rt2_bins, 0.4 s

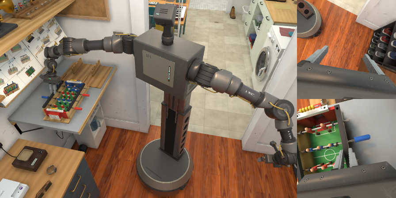R 453 -721 1048, 37 20 -91, 48 -88 0, 15. L -67 710 902, -41 -17 -90, -54 84 9, 110. Base. Camera 893 562 2074, -55 -46 -70, -63 78 -2

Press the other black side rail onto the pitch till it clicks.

0 128 128 123 128 127 128 255 128 128 128 128 128 128 0 128 128 128
